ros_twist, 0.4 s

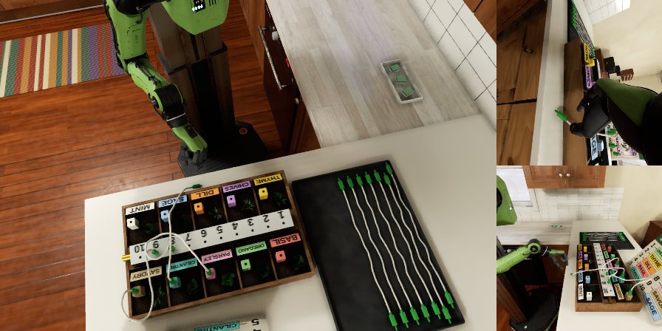R 375 -221 1011, 33 -47 -82, 83 55 2, 15, tips 15 25 124, 15 68 126, 7 43 74, -10 40 66. Base. Camera 862 -262 1934, -39 19 -90, 49 87 -2

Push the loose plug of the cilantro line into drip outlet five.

twist: {linear: {x: 0.002, y: 0.004, z: -0.041}, angular: {x: 0.50, y: -0.17, z: -0.35}}
gripper: {position: 0.016}
thumb: {thumb_x: 0.000, thumb_y: 0.000, thumb_z: 0.000}
index: {index_x: 0.000, index_y: 0.000, index_z: 0.000}
middle: {middle_x: 0.000, middle_y: 0.000, middle_z: 0.000}
ring: {ring_x: 0.000, ring_y: 0.000, ring_z: 0.000}
cmd_vel: {linear: {x: 0.000, y: 0.000}, angular: {z: 0.000}}
